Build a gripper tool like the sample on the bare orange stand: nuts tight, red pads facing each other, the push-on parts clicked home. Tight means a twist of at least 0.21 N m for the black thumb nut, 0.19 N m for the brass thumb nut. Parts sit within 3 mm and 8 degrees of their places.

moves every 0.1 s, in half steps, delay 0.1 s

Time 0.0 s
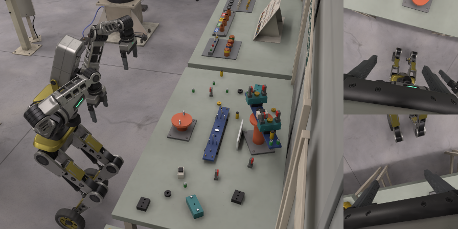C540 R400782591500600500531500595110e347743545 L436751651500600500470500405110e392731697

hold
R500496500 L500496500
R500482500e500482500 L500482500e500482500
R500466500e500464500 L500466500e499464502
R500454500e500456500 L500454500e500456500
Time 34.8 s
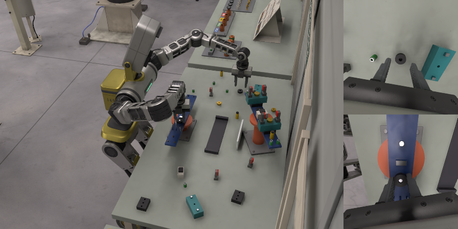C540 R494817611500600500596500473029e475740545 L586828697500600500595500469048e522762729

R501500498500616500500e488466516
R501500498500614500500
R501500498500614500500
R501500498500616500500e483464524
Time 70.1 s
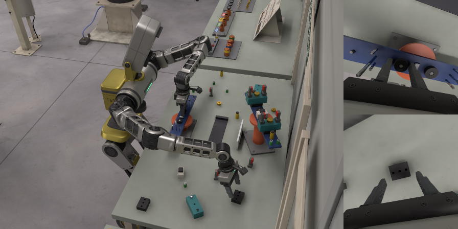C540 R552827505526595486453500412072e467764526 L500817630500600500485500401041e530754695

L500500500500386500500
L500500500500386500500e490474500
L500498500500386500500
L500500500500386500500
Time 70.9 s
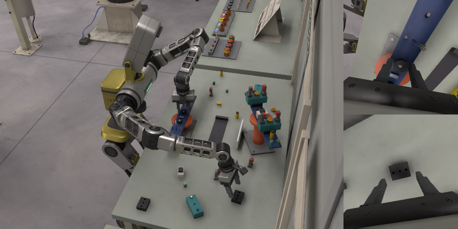C540 R552827505526595486453500412072e467764526 L500817629500600500600500503041e525742694

L500500500500434500500
L500500500500476500500
L500500500
hold
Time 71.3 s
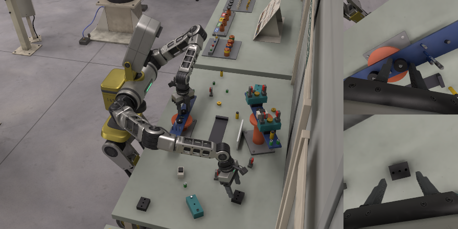C540 R552827505526595486453500412072e467764526 L500817629500600500585500552041e522738694

L500500500500508500460
L500500500500544500500
L500500500500582500500
L500500500500600500500e515524503
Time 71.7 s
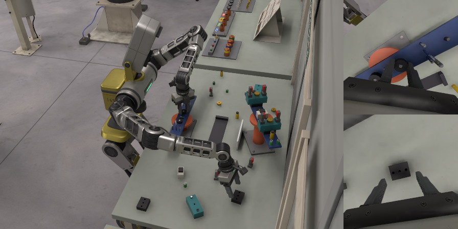C540 R552827505526595486453500412072e467764526 L500817629500600500592500540030e523739694

L500500500500602500500
L500500500500602500500
L500500500500602500500
L500500500500602500500e509520504
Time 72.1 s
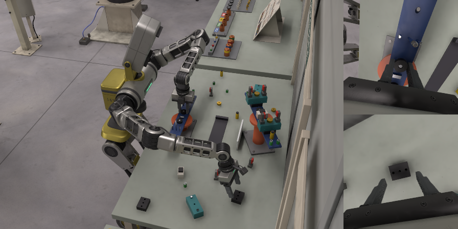C540 R552827505526595486453500412072e467764526 L500817629500600500593500464030e526745694

L499500502500600500500
L499500502500602500500
L499500502500600500500
L499500502500588500500e506516502
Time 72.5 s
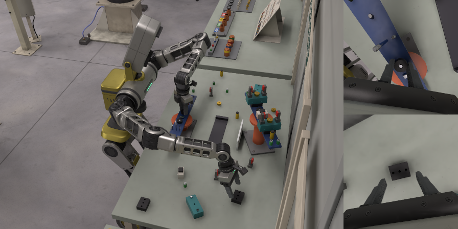C540 R552827505526595486453500412072e467764526 L500817629500600500542500409030e528750694

L499500502500576500500
L499500502500572500500
L499500502500570500500
L499500502500570500500
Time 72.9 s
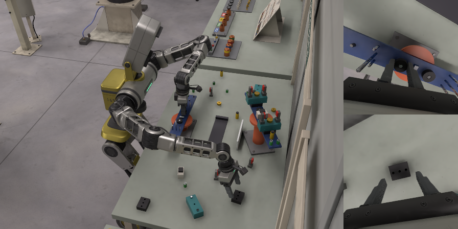C540 R552827505526595486453500412072e467764526 L500817629500600500481500402030e530754694

L499500502500570500500e503510502
L499500502500570500500
L499500502500568500500
L498500503500554500500
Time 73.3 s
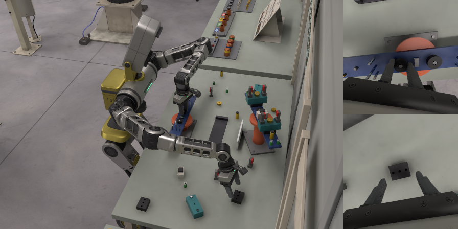C540 R552827505526595486453500412072e467764526 L500817629500600500434500424030e531757694

L500500500500482500500
hold
hold
hold
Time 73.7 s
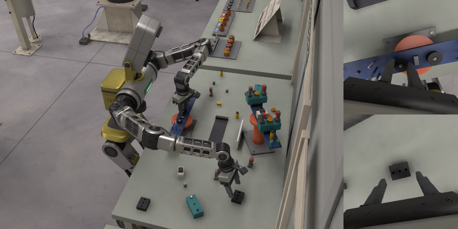C540 R552827505526595486453500412072e467764526 L500817629500600500431500427030e531758694

hold
L500500500500508500500
L500500500500516500500
L500500500500516500500
hold
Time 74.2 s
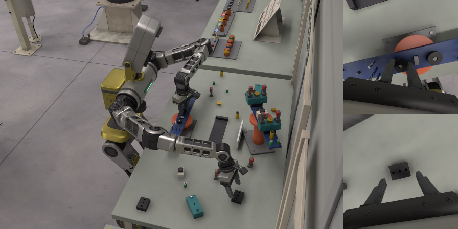C540 R552827505526595486453500412072e467764526 L500817629500600500428500430029e531758694

hold
R510518497500496500500 L500500500500504500512
R516536494500494500500 L500496500
R519546494 L500480500500504500500
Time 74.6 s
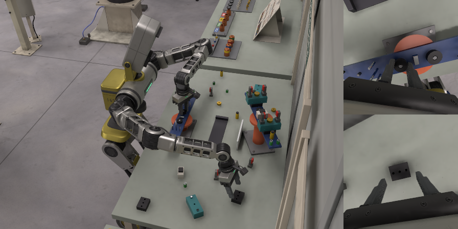C540 R552828505527595486454500411072e468765527 L500817629500600500427500431038e531758694

R515542493500498500500 L502462501
R510530497 L510450507500500500500e491472516
R504516498 L524448515500494500500
R503506500 L554464534502474501500
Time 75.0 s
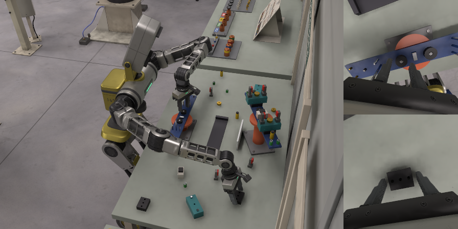C540 R556837503527596487456500410072e473771529 L501810630500600500426500432041e530754696

R500502500500500500460 L580488553502452504540
R500500500500500500460 L589504558504432505540
R500498500500500500460 L582512554504420505540
R501500498500500500490 L578514549503414507529e485510556
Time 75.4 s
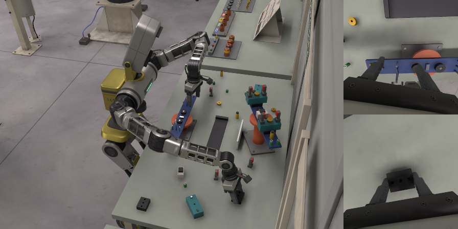C540 R556838504527596487456500410056e473771530 L516806640498600501453500412081e528756710

R500496500500500500490 L578514549501410508500e483508552
R499480502500500500490 L577514547500410507500
R497458505 L575516546498412506500
R491430526500494500500 L576518545498412506500
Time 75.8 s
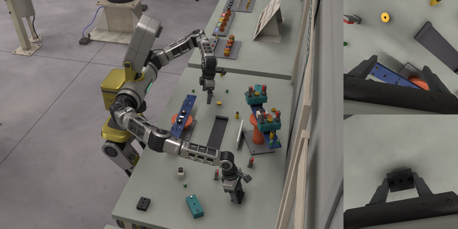C540 R556836503527596487456500410056e473771529 L533809650491600498520500402110e524759722

R483410552500486500500 L578518546498412506500
R472412576500476500500 L578518546497412505500e485512531
R466426596500466500500 L579518544495410504500e486508527
R462440608502460501500 L582518544493410503500e489512522
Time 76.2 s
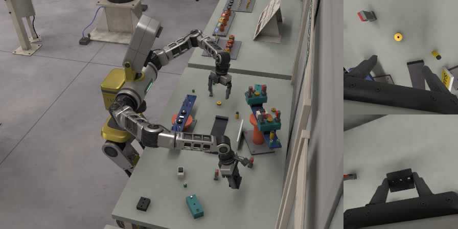C540 R552819514528595490466500406056e465760526 L551813660490599489577501436110e522762730

R461450612502456501500 L582520544493412500500e489508519
R461458617502454501500 L581520545493412500500e492508514
R458464620502454501500 L582516547494412498500
R457468622500454500500 L584518548494412498500
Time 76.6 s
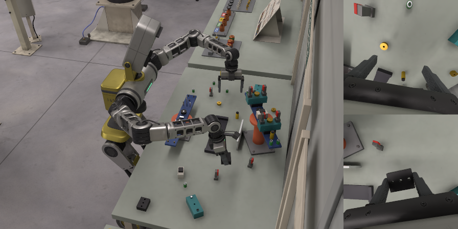C540 R544808538530595499497500400056e457753523 L569817670499598480600501500110e519765734

R457472622499454502500e496476509 L584518548492410497500
R457474622500454503500e505476513 L584518548495410494500
R456478623502454501500e511480515 L584516548495412494500
R456482623502454501500e519482518 L587516547496418492500
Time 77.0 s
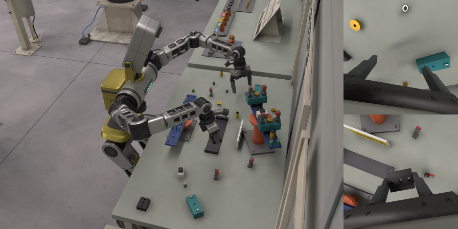C540 R534801565528595508531499405056e456748525 L587821681516597481577501564110e520766733

R456482623502454501500e526480526 L586516549497430493500
R456484623502454501500e532480530 L568510539499454494500
R454488622502454501500e538480537 L543506526500478497500
R453490624502454501500 L522502511501492498500
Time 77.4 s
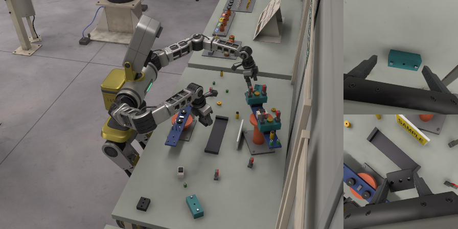C540 R525797591524596518562499421056e461744530 L605824692527596489535501594110e524768727

R453490624500454500500
R454494622500454500500
R455496621502456501500 L500500500
R456498616502462501500
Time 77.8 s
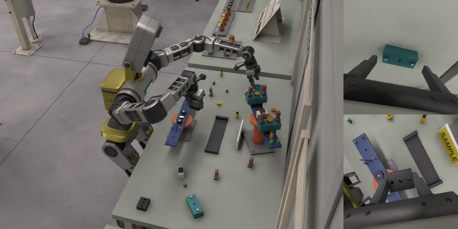C540 R514795619516596524585499448056e471740542 L608825693528596491531500595110e525768725

R459500609502470501500e540484575
R468500583501482498500
R480500552501492498500
R491500523
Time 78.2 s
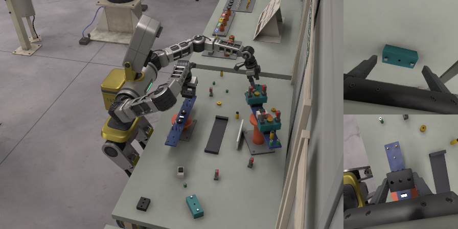C540 R506795641510596527595500468056e480736557 L608825693528596491531500595110e525768725

hold
hold
hold
hold
R499510502 L505518496
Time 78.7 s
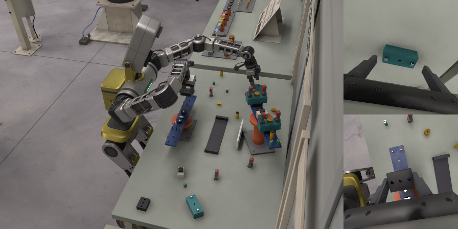C540 R505795644509596528595500469056e481736559 L608825693528595491532500595110e525768725

R498518503 L510536493
R500520503 L513544492
R500518500 L513542495
R500514500 L510530497
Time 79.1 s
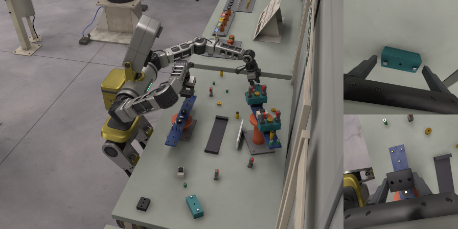C540 R504798645509596528595500469056e482737560 L610831692528596491532500595110e527771722

R501510498 L507516497
hold
hold
hold
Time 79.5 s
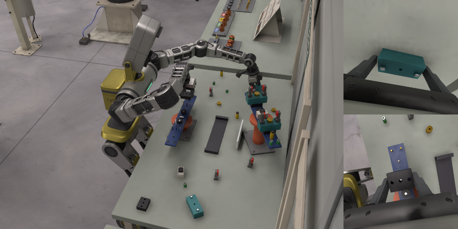C540 R505801645509596528595500469056e483738560 L611836691528596491532500595110e528774720

R500518500 L500500500500500500460
R500540500 L500500500500500500460
R500552500 L500500500500500500460
R500554500 L500498500500500500490
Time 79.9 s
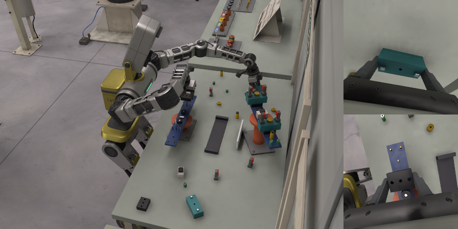C540 R505805645509596528595500469056e484739560 L611835691528596491532500595096e528774720

R500548500 L500482500500500500490
R500536500 L497458498500502500490
R500522500 L478424489498510499500
R500512500 L458402480500518500500
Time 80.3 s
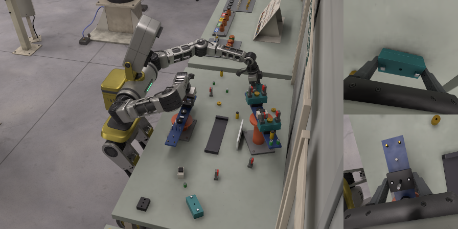C540 R505816645509596528595500469056e486743561 L611832691528596491532500595096e528772720

L435404471500530500500
R500502500500500500510 L416416459500540500500e464460550
R500502500500500500509 L404430456499546502500e463470548
R498498499 L396442453499550502500e467482543
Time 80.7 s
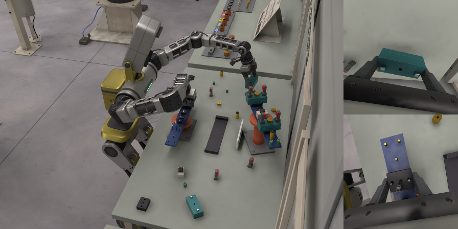C540 R505817645509595528595500469064e487744561 L598812685526595485552499586096e521763730

R496484495 L391452449499550502500e472490536
R493468485 L388456447499550502500e473490530
R485464455 L385462447500552500500
R474468423497500500500 L385468447500552500500
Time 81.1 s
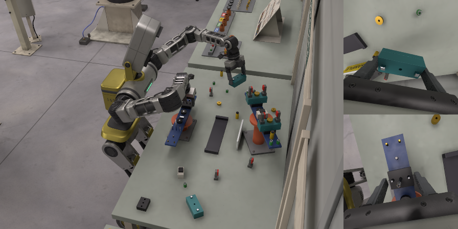C540 R504814643509595529595500469065e485742559 L574801674518595476579500561096e515760739

R465478398496500502500e436494410 L384472446499550502500
R461488386496500502495e422504403 L382476448499550502500
R460494378493500503500e414516404 L381480449500550500500
R458500377490500503500e408526409 L381482447500550500500
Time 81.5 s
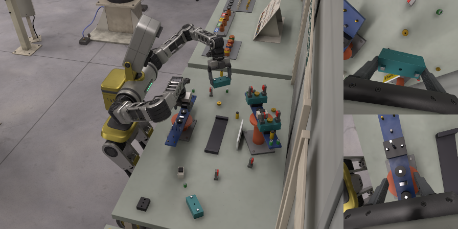C540 R497809623509596527595500469060e472742540 L549795663508595471596499527096e512759741

R458504377490500503500e399536418 L381486447500550503500
R458506377492500504500e390544426 L382490448500550503500
R458506377492500504500 L384492449499546502500
R457508378490500503500 L391496454499538502500
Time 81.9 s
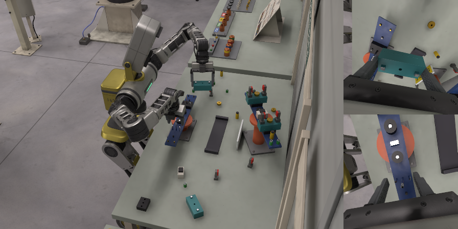C540 R488809596507597521595500469060e449750521 L523793652497596471599499489096e514755738

R457512378489502505500 L417500465499524502500e512476469
R457514378489502505500 L447500477499512502500e506480477
R454514379490500503500 L475500490
R453514380490500503500 L492498497
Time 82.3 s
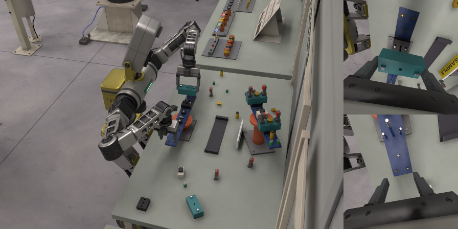C540 R479811569505599515595500468060e422765513 L505793644492596472595500470096e516750731

R453516380489500505500
R451518379489502505500
R451522379490502503500e426560528
R451524379490500503500e440550529
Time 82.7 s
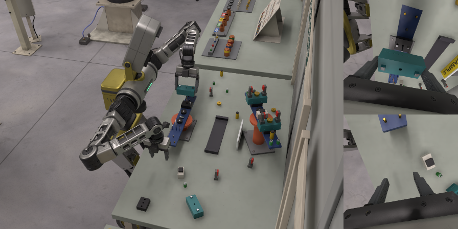C540 R468815543504599509595500468060e400780516 L504793644491595472595500470096e517750731

R452528382491500506500e447526526
R451530383491502506500e453500525
R452534385490502503500e457490523
R457536395492500501500e474494516
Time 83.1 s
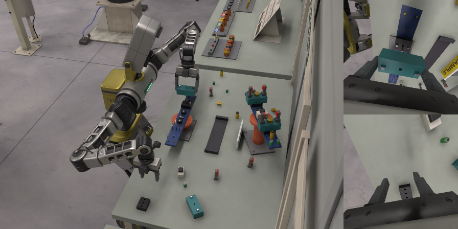C540 R458820517501600504594500467060e388786522 L504793644491595472595500470096e517750731

R468532421493500503500
R482524450
R490514476
hold
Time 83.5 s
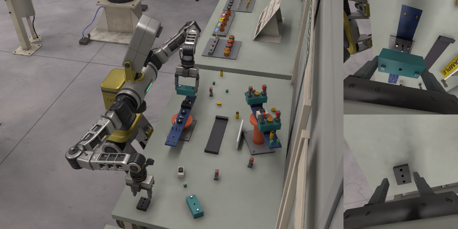C540 R451827500500600501594500467060e384786525 L504793644491595472595500470096e517750731

hold
hold
R502518497 L498508499
R505534496 L500518497501500498500
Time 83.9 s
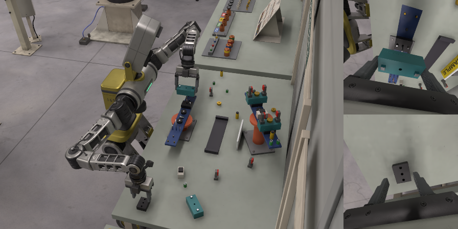C540 R450828499500600500594500467060e384785525 L504793644491595472595500470096e517750731

R504542498 L501520498
R501542498 L500516500
R498530499 L500512500
R500516500 L500508500
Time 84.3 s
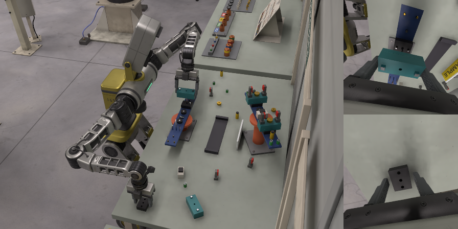C540 R451838498500600500594500467060e384785525 L504798643492596472595499470096e518751730

R500508500
R500502500
L502498501
hold
R500500500500500500460 L500502500
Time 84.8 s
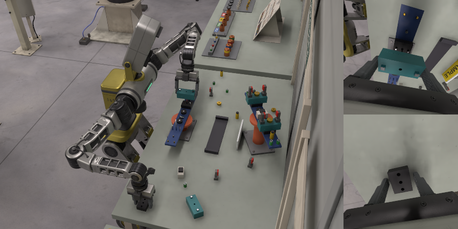C540 R451839498500600500594500467060e384785525 L504799643492596472595499470096e518752730

R500500500500500500460 L498518499
R500500500500500500460 L500536500
R500500500500500500490 L499544502
R500496500500500500490 L499540502
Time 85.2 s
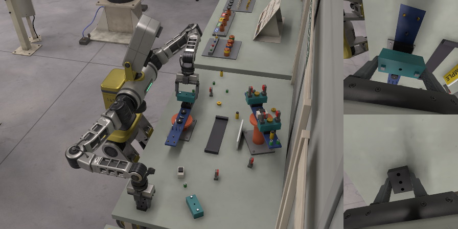C540 R451839498500600500594500467043e384785525 L504804643492596472595499470096e519753730

R500480500500500500490e503508500 L500528500e502506501
R501456506500502500500 L500514500
R508426523500510500500 L500504500
R517402544500522500500 L499502502500500500510
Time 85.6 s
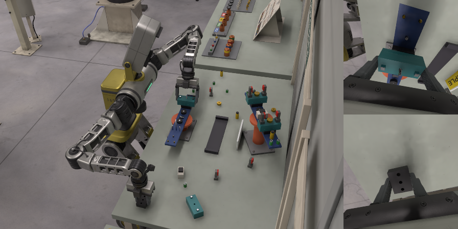C540 R451832500500600500594500465043e384786525 L504810643492596472595499470096e519756730

R527402569500536500500
R535416589502548501500 L499498502
R541432601502554501500 L500480500
R544442607500554500500 L500460500
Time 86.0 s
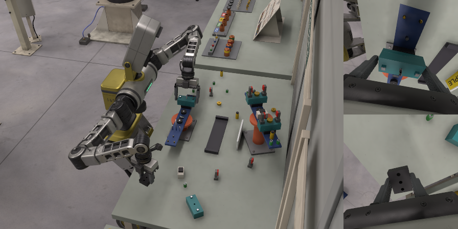C540 R458812516500600499579500439043e389783521 L504809643492596472595499470106e519756730

R545452613500554500500 L503438500
R545458616503556500500 L513430502500498500500
R547466617503556500500 L547456507499494502500
R547472620503556500500e606446482 L585490509496486502460e494516518
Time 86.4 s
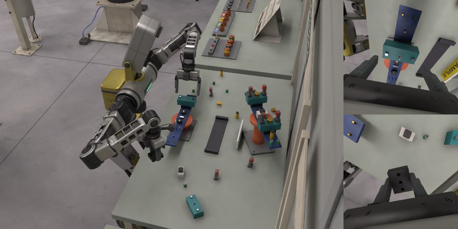C540 R468801543500600499543499410043e409773514 L509796644492596471596499472106e517752731

R548476623502556501500e616436492 L611516513493474503460e494524523
R548478623500554500500e625430508 L621530513490462500460e495530524
R548484623501554498500e629430523 L627538512487454501475e496532519
R548488623503556500500e626432541 L627542512486452500500
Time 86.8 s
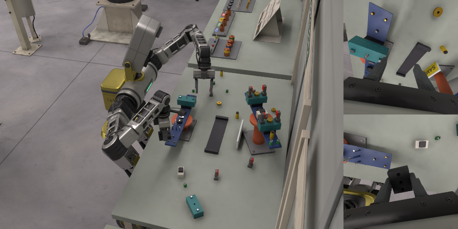C540 R478797566500600499509499400043e429762513 L531800646498594465600500493048e516757735

R547494620503552500500e620434556 L627544512487452498500
R545498613501544498500e608442565 L627544512488452496500
R535500589501530498500e580458557 L627542512487450493500
R522502558503514500500 L627542512487450493500
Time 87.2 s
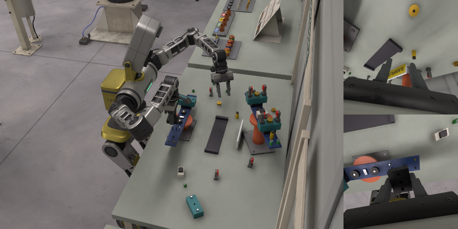C540 R487796591500600499474499404043e455748525 L559810649512590458596501529042e518763736

R510502527 L628540510487452493500
R504500508 L628540510489452492500
R502500501 L628540510488452489500
L629538512489452487500e528512451
